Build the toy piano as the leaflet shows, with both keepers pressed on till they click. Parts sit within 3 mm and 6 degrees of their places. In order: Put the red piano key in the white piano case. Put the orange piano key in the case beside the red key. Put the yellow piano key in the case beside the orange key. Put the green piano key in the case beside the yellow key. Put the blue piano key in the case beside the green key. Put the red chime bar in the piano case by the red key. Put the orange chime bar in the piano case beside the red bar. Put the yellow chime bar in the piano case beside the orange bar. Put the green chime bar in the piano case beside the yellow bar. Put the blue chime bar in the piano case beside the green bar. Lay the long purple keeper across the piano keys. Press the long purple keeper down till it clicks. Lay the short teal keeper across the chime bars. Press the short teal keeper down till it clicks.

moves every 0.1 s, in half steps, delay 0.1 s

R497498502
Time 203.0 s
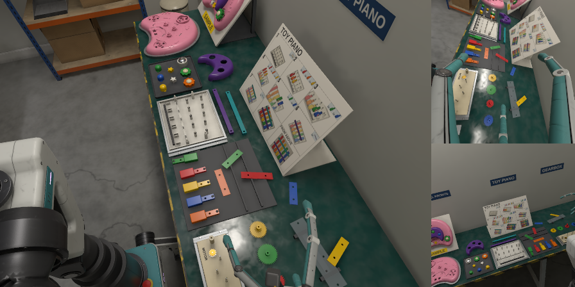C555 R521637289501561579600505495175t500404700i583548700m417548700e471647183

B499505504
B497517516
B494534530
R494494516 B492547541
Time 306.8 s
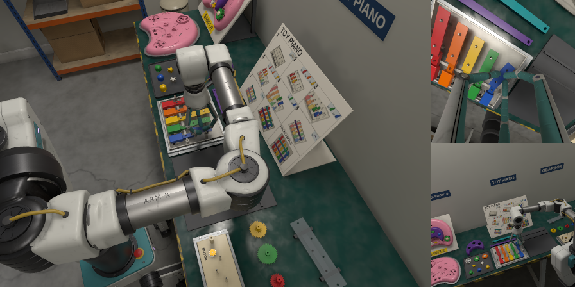C555 R477687401501600504528503404011t500486698i506504696m490512698e504619314

hold
hold
R498496501
hold
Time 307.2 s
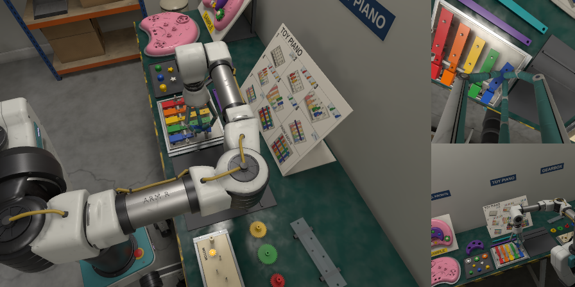C555 R477686401501600504528503404011t500486698i506504696m490512698e504618314

hold
R495498503499496494500
R493498503498490486500
R488498503496484478500
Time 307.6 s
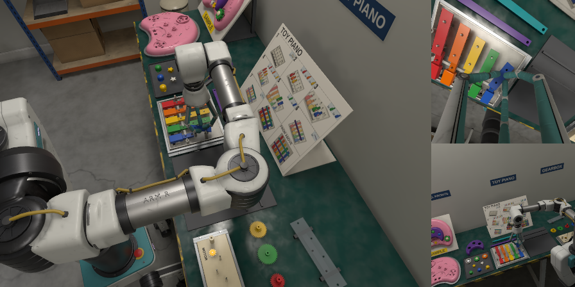C555 R477686401503600504529502404011t500487698i506504696m490512698e504617315

R488498503494482474500
R488500503493480472500
R488500503492480470500
R489500505495480471500
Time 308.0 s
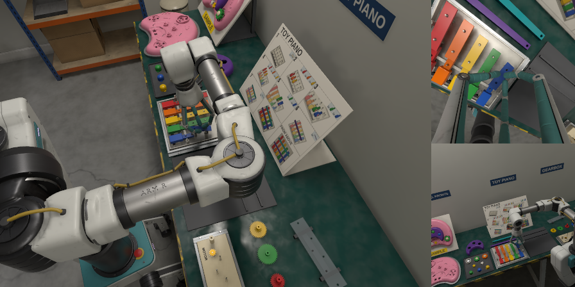C555 R477686402517599502538495408011t500487698i506504696m490512698e502613320

R488500503495482476500
R492500502497488484500
R496500500497494490500
R496502502
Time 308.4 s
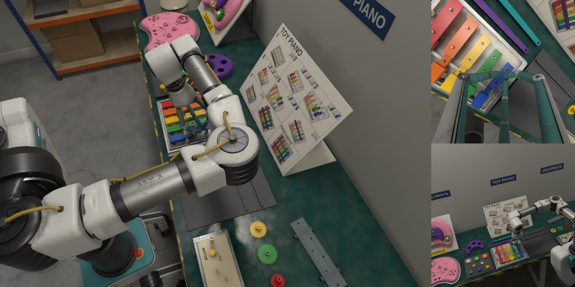C555 R476686402527596501544489411011t500487698i506504696m490512698e500611324

R496504502
R496508502
R498510501
R498512501
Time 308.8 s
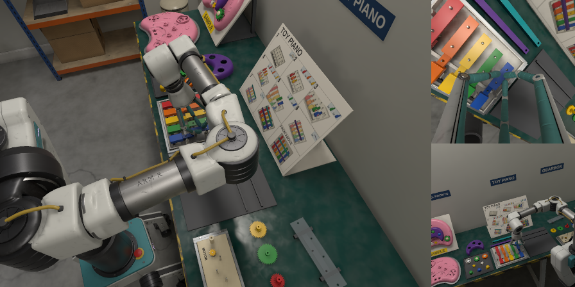C555 R476687402528596501545488411011t500487698i506504696m490512698e500611325

R498512501
R497510499
hold
hold
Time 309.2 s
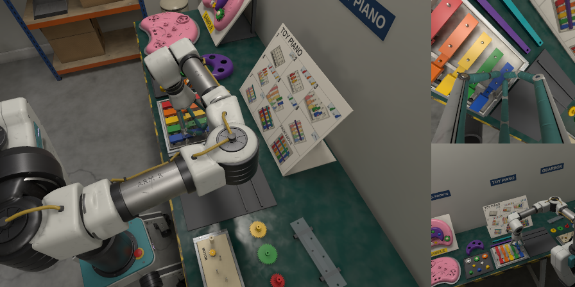C555 R476689402528596501545488411011t500487698i506504696m490512698e500612324

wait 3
R498500501
hold
hold
Rt500504499i502501501m502493498
